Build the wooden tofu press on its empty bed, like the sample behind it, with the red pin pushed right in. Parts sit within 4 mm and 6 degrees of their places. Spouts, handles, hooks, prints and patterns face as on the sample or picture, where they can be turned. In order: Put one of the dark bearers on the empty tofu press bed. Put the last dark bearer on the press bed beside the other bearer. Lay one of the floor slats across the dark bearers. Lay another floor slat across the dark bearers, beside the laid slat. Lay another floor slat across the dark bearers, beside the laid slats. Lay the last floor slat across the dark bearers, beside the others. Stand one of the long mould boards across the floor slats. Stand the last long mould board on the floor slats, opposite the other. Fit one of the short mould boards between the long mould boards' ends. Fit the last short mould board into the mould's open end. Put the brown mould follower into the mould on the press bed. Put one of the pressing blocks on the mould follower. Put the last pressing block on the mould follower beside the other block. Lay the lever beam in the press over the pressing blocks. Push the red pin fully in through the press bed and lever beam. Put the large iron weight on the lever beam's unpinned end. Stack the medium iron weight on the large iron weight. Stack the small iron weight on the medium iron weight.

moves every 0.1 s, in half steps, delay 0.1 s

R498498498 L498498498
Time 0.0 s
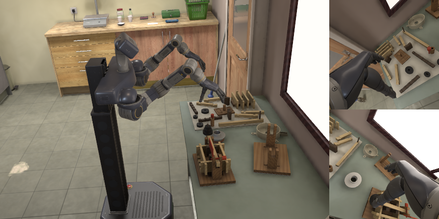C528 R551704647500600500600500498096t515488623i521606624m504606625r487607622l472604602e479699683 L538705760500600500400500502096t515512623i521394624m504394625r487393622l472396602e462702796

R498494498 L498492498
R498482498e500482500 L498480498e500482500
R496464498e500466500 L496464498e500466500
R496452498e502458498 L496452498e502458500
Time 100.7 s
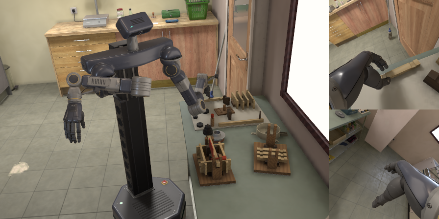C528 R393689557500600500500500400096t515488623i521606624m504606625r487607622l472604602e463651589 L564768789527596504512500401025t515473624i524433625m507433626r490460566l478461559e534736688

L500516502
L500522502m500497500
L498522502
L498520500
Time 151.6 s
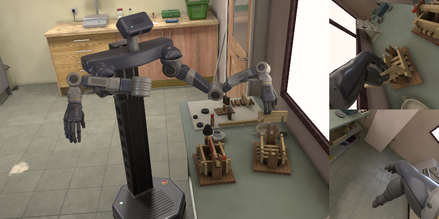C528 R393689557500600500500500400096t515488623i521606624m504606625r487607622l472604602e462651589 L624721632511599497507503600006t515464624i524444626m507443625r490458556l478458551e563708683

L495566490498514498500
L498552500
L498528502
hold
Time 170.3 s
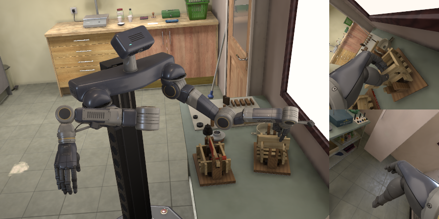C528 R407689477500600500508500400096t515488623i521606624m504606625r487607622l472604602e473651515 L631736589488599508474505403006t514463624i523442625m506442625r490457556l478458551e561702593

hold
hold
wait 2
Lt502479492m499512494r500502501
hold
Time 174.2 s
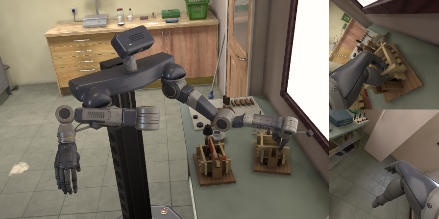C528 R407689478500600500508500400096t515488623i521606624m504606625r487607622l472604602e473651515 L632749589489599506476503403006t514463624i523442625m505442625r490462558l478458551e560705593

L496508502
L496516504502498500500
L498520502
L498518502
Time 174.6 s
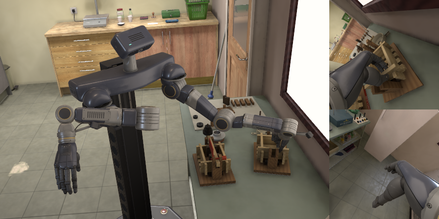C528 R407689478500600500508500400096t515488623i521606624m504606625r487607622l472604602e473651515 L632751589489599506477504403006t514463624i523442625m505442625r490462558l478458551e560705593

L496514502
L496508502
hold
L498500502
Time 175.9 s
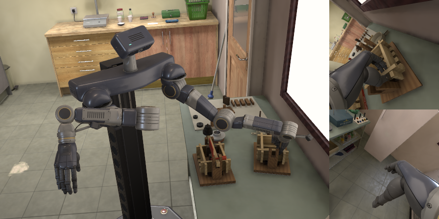C528 R407689478500600500508500400096t515488623i521606624m504606625r487607622l472604602e473651515 L632755590489599507477504403009t514465624i523441625m505441625r490462558l478458551e560705593

L498496504t500503500i500496500m500496500
L498488504i500496500m500498500
L498476504
L499454514500502500500i500499500
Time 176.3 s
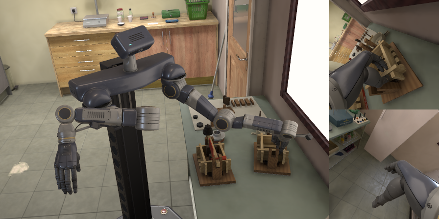C528 R407689478500600500508500400096t515488623i521606624m504606625r487607622l472604602e473651515 L632753590488599506477504403016t514468624i523436625m506437625r490462558l478458551e560705594

L500436528500504502500t500502500i500501500r500500502l500501502
L500434540503514508500t501502500r500500503l500501503
L502440548505526512500r500498506l501502506
L503448554505532516500m501500500r500499505l500500504
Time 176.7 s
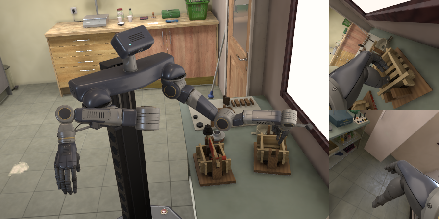C528 R407689478500600500508500400096t515488623i521606624m504606625r487607622l472604602e473651515 L633740597485598509469504405017t514469624i523437625m506437625r490462560l478460553e560706596

L503452556505532516500l500500502
L501452558505532516500r500500502l500500502
L495452560503532516500r500499501e508506543
L488452563501532516500
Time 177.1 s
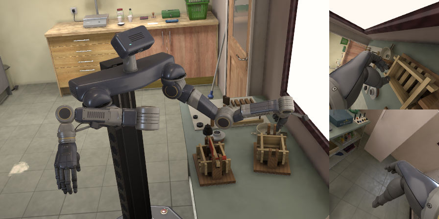C528 R407689478500600500508500400096t515488623i521606624m504606625r487607622l472604602e473651515 L633729610476596517446501416018t515470624i523437625m506437625r490461565l478460557e562708604

L482452565501534516500r500499501l500500502
L476452564499534516500
L472452566499532516500
L468450569497532516500l501501501
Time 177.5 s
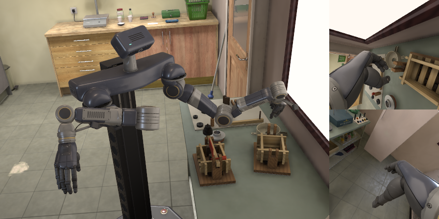C528 R407689478500600500508500400096t515488623i521606624m504606625r487607622l472604602e473651515 L629719624470592523427493432018t515470624i523437625m506437625r490460566l478460559e563710614

L462450571495534516500e500504526
L455448572493534513500e498504502
L451450576493534509500e501498488
L451456582491534507500e503494494
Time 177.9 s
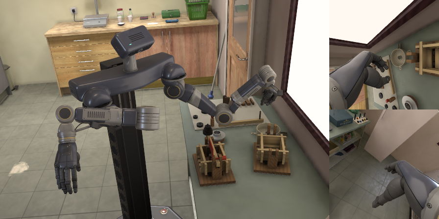C528 R407689478500600500508500400096t515488623i521606624m504606625r487607622l472604602e473651515 L621708641467590527413482453018t515470624i523437625m506437625r490460566l479461560e563711619

L452466588490532505500e508488503
L457484595490532503500e508490503
L465508597490530499500e505492507
L478536592488528497500e496506520
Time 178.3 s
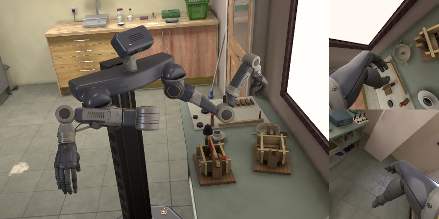C528 R407689478500600500508500400096t515488623i521606624m504606625r487607622l472604602e473651515 L612703661472592527405477478018t515470624i523437625m506437625r490460566l479461560e564710619

L489558583489528493500
L500574572489526489500
L506580563487526487500
L509584559487526485500
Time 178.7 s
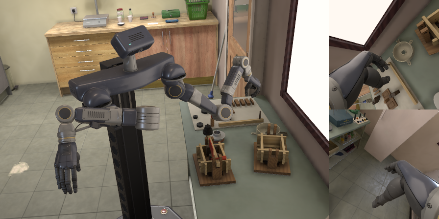C528 R407689478500600500508500400096t515488623i521606624m504606625r487607622l472604602e473651515 L612717678482596523402482500018t515470624i523437625m506437625r490460566l479461560e562713626

L511586557488524481500
L509584555488522479500
L507578553490520481500
L504554551493516485500
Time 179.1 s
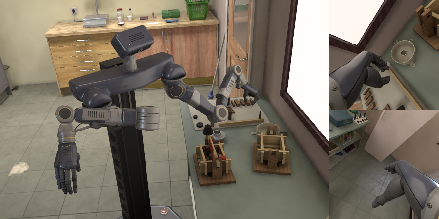C528 R407689478500600500508500400096t515488623i521606624m504606625r487607622l472604602e473651515 L615736691499599515402496519018t515470624i523437625m506437625r490460566l479461560e557718633

L498528544495510490500
L496508526499504494500
L495500508
hold
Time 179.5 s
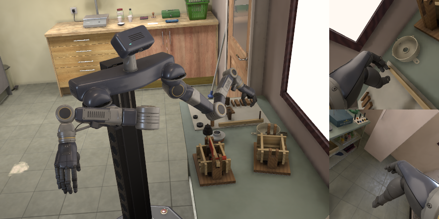C528 R407689478500600500508500400096t515488623i521606624m504606625r487607622l472604602e473651515 L616742698506599512403503525018t515470624i523437625m506437625r490460566l479461560e555718640

hold
hold
hold
hold
L498500500
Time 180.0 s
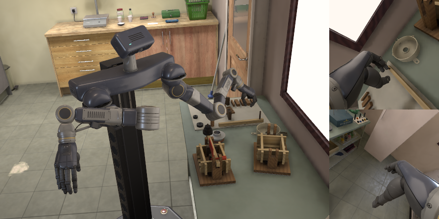C528 R407689478500600500508500400096t515488623i521606624m504606625r487607622l472604602e473651515 L616742698506599512403503525018t515470624i523437625m506437625r490460566l479461560e555718639

hold
L498498500
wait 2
B499501505
B498502518
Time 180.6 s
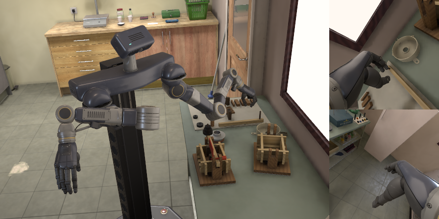C528 R407689478500600500508500400096t515488623i521606624m504606625r487607622l472604602e473651515 L616742698506599512403503525018t515470624i523437625m506437625r490460566l479461560e555718639

B496504536
B493505551
B492506558
B492506558
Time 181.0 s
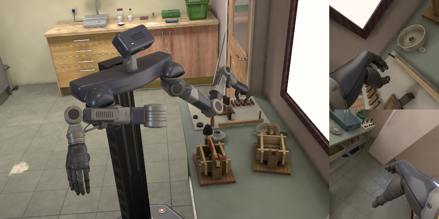C528 R420689476500600500518500402096t515488623i521606624m504606625r487607622l472604602e483651521 L606742716505599513401503515018t515470624i523437625m506437625r490460566l479461560e552718653

B493506550
B495504536
B498502518
hold
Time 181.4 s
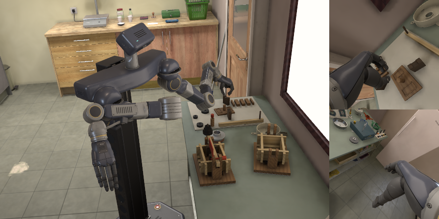C528 R440689479500600499533499406096t515488623i521606624m504606625r487607622l472604602e496651531 L588743744503599513400503500018t515470624i523437625m506437625r490460566l479461560e544718672

hold
hold
hold
hold
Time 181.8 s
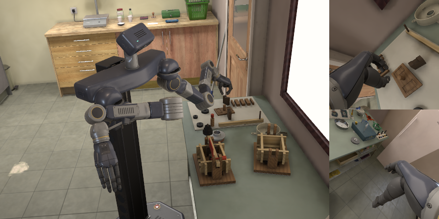C528 R441690478500600500534500406096t515488623i521606624m504606625r487607622l472604602e496651531 L587742744503599513400503499018t515470624i523437625m506437625r490460566l479461560e543718673

hold
hold
hold
L496518502496494500500
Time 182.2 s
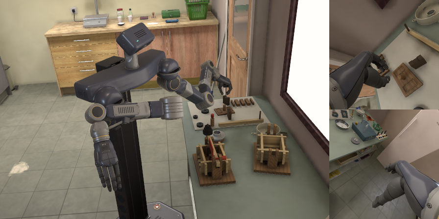C528 R441689478500600500534499406096t515488623i521606624m504606625r487607622l472604602e496651532 L587742745503599513400503499018t515470624i523437625m506437625r490460566l479461560e543718673

L495538506490488501500
L495552506486484501500
L496556504486482501500
L496552502488484501500
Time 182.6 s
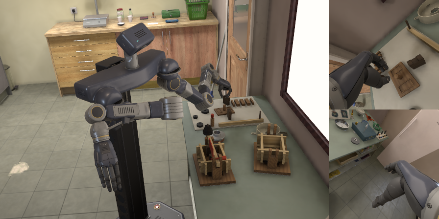C528 R441689478500600500534500406096t515488623i521606624m504606625r487607622l472604602e496651532 L586750746501600507400502491018t515470624i523437625m506437625r490460566l479461560e542719673

L496540500492490501500
L498520500
L498504500
hold
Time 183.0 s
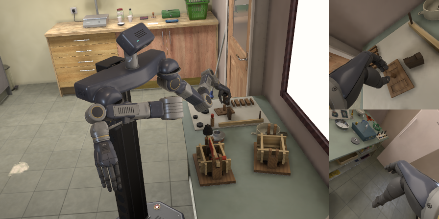C528 R441689478500600500534500406096t515488623i521606624m504606625r487607622l472604602e496651532 L586759746500600500401500483018t515470624i523437625m506437625r490460566l479461560e541721672

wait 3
L498506500500498500500t500505500i500494500m500494500
L498516500
L498522500
L496522500
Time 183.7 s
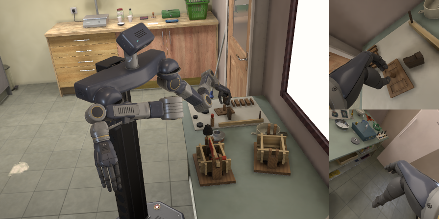C528 R441689478500600500534500406096t515488623i521606624m504606625r487607622l472604602e496651532 L586761746500600500402500482025t515473624i523433625m507433625r490460566l479461560e541721672

L496520500
L498516500
L498508500
L498502500
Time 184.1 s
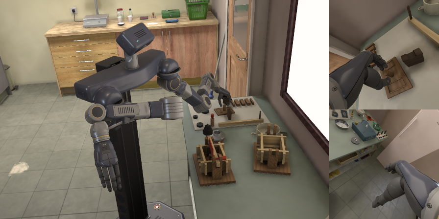C528 R441689478500600500534500406096t515488623i521606624m504606625r487607622l472604602e496651532 L586766746500600500402500482028t515475624i523431625m507431625r490460566l479461560e540722672

hold
hold
Lt500495500i500503500m500504500
Li500504500
Lt500495500m500505500
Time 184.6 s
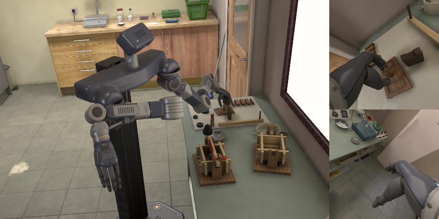C528 R441689478500600500534500406096t515488623i521606624m504606625r487607622l472604602e496651532 L586766746500600500402500482027t515474624i523432625m506432625r490460566l479461560e539723672

Lt500495500i500504500m500505500
Lt500496500i500504500m500505500
Lt500496500i500504500m500505500
Lt500501500i500504500m499500500
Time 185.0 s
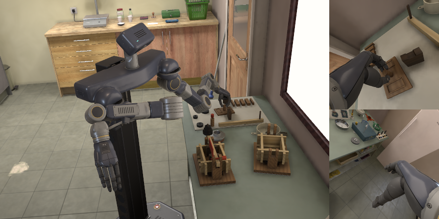C528 R441689478500600500534500406096t515488623i521606624m504606625r487607622l472604602e496651532 L586766746500600500402500482016t515468625i523437625m507438625r490460566l479461560e539723672

Lt500501500i500504500m500499500
Lt500496499i500501500m500503499
Lt501487497i499503499m500506498r500500498l500499498
L496496500i499504498r500500497l501500497
L498488500t501487496i499505498m500507498
